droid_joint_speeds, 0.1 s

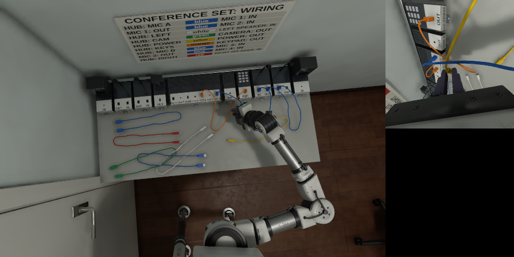R joints 79 84 -90 117 92 -62 97, 726 -68 141, 34 39 -85, -78 -38 -49, 11. Torso joints 674. Base. Camera 489 109 1319, 13 1 -99, 4 -100 0

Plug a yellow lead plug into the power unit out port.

[-0.39, 0.47, -0.05, -0.04, -0.50, -0.01, -0.13, 1.00, -0.005, 0.000, 0.000, 0.00]
